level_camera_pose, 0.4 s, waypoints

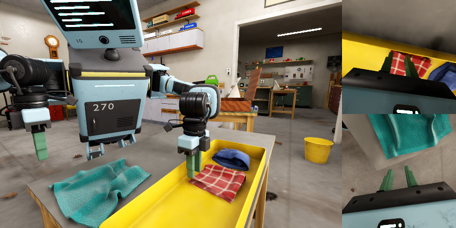R -345 170 404, 0 100 1, 70 1 -72, 31. L 67 266 466, 1 100 1, 60 -1 80, 31. Base. Camera 302, 0 18 98, 100 2 0
R414543351500600501570501428031 L517566366501600501560499580031 B500500500

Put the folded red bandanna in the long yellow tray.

L516571366501600501560499580031
